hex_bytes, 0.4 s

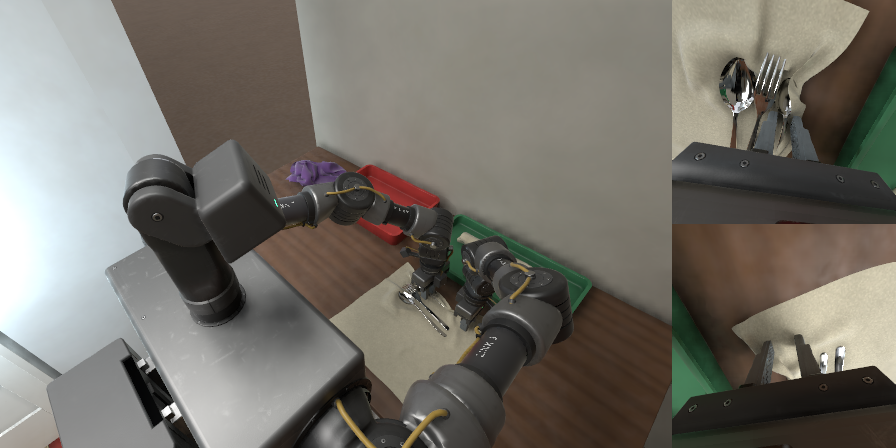R 291 922 539, 0 100 0, -73 0 -68, 30. L 197 916 642, 0 100 0, 78 0 63, 20. Base. Camera 1755, -6 68 73, 100 9 0

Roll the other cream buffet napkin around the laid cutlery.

800800800800800800BA17F6806807810812801E7E800800800
